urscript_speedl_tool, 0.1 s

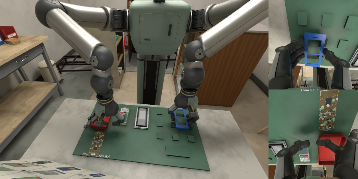R -106 501 389, 1 100 1, -100 1 8, 15, tips 0 -17 129, 23 101 131, 0 15 131, -23 100 131. L 215 499 422, 3 100 -1, -99 3 12, 49, tips 0 36 145, 23 -31 147, 0 -31 147, -23 -31 147. Base. Camera 543, 0 62 79, 100 0 0

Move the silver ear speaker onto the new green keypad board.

speedl(in_tool([0.228, 0.080, 0.000, 0.01, -0.02, -0.02]), a=5) # right
rq_move(225) # right
set_thumb([0.000, 0.000, 0.000]) # right
set_index([0.000, 0.000, 0.000]) # right
set_middle([0.000, 0.000, 0.000]) # right
set_ring([0.000, 0.000, 0.000]) # right
speedl(in_tool([0.000, 0.000, 0.000, 0.00, 0.00, 0.00]), a=5) # left
rq_move(186) # left
set_thumb([0.000, 0.000, 0.000]) # left
set_index([0.000, 0.000, 0.000]) # left
set_middle([0.000, 0.000, 0.000]) # left
set_ring([0.000, 0.000, 0.000]) # left
set_base([0.000, 0.000, 0.00])
